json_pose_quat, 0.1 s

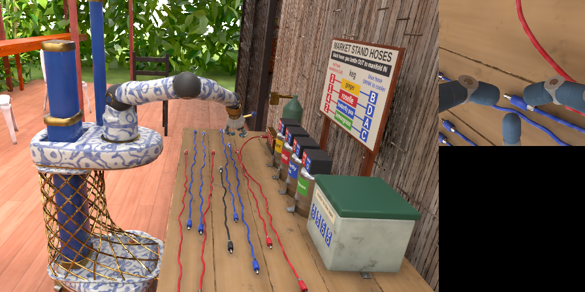R 579 219 82, 22 57 -79, -27 -74 -62, 25, tips 0 -21 132, 18 10 133, -18 10 132. Base. Camera 383 -1339 606, 7 93 -36, 100 -4 7
{"arm": {"position": [0.579, 0.219, 0.082], "rotation": [0.320, -0.930, 0.167, -0.063], "gripper": 0.025, "thumb": [0.000, -0.021, 0.132], "index": [0.018, 0.010, 0.133], "middle": [-0.018, 0.010, 0.132]}, "base": [0.000, 0.000, 0.000]}

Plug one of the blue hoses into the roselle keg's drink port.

{"arm": {"position": [0.559, 0.213, 0.068], "rotation": [0.330, -0.943, 0.049, -0.021], "gripper": 0.026, "middle": [-0.018, 0.010, 0.133]}}
